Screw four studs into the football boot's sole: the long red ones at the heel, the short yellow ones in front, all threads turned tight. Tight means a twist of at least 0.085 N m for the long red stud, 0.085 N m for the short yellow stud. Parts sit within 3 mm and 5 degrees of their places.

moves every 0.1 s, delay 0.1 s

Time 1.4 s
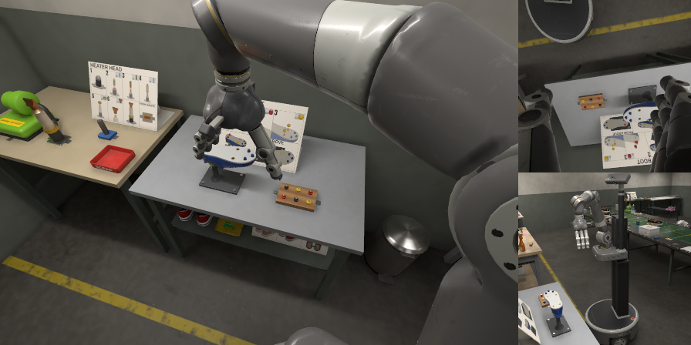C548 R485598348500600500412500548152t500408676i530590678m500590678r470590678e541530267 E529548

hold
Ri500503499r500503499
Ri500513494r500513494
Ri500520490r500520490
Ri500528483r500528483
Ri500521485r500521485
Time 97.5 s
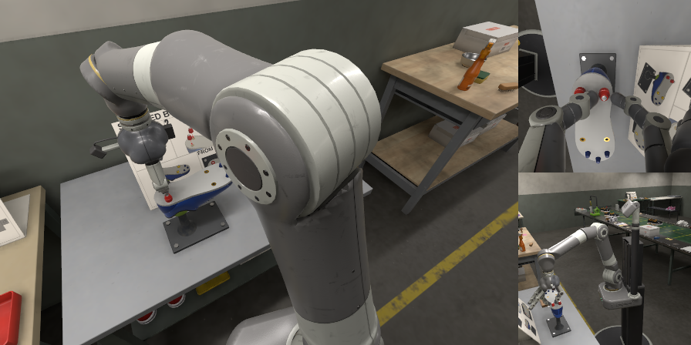C546 R433619355500600500439500579017t500479676i530625657m500519678r470624657e503530287 E486546

R500500500500451500500
R500500500500452500500
R500500501500452500500
R500500500500451500500
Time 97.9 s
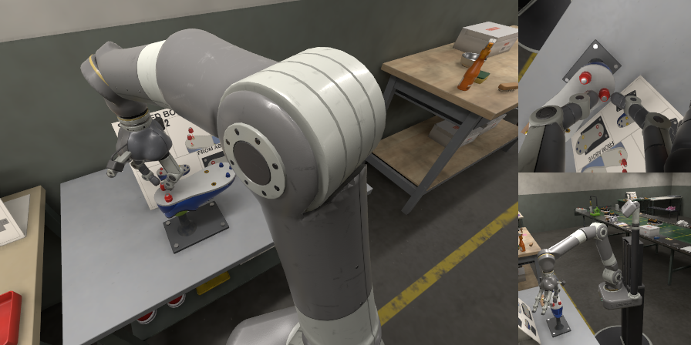C546 R433619354499600500401499516017t500479676i530625657m500519678r470625657e504530288 E486546

R500500500500452500500
R501500500500452500500
R500500500500451500500
R500500500501452500500
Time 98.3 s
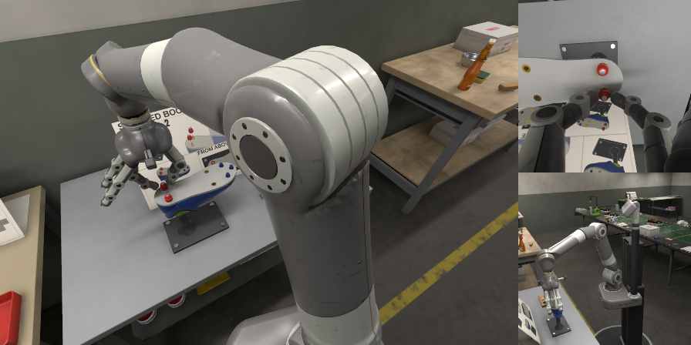C546 R433619355499600499418499443017t500479676i530625657m500519678r470625657e505530289 E486546

R500500501501452500500
R500501500500461500500t500505500m500494500
R500503500500481500500
R500503500t500506500m500494500
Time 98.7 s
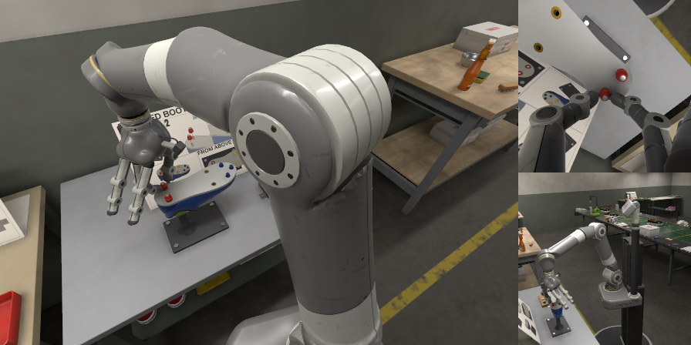C546 R433619355499600500467500405013t500481676i530625657m500517679r470625657e505531290 E486546

Rt500506500m500500499
Rt500510496i500497502m500484493r500497502
Rt500520490i500494505m500468483r500493506
Rt500528484i500493506m500455472r500493506
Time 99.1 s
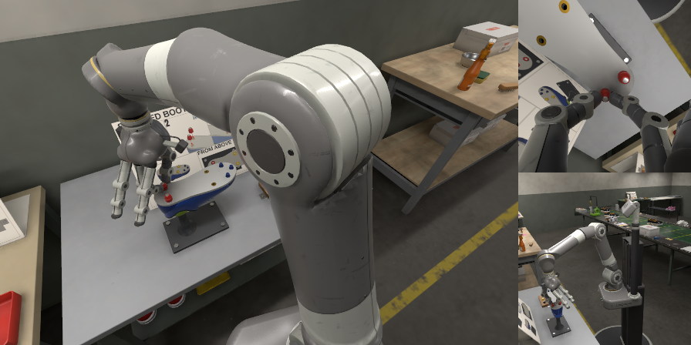C546 R433620355499600500468500405007t500484676i530622659m500515678r470622659e505531290 E486546

R500501500500510499500i500492506m500456473r500492506
R501501500500530499500i500492506r500492506
R501501500500544500500i500492506m500458474r500492506
R501501500500549500500i500492505r500492505
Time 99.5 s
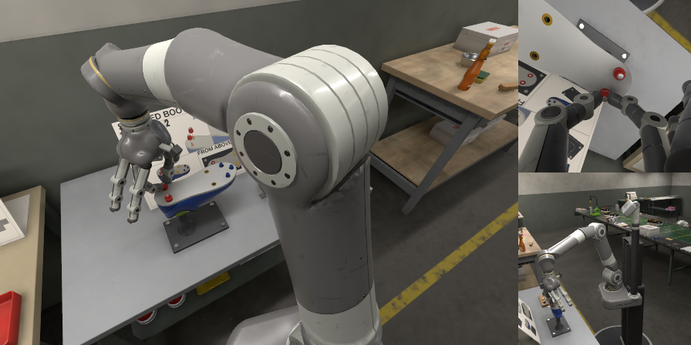C546 R433619355500600500434500424006t500485676i530613667m500514677r470612667e505531290 E486546

R501501500500550500500i500492505r500492505
R500501500500550500500i500492505r500492505
R500501500500550500500i500492505r500492505
R500501499500549499500i500492504r500492504
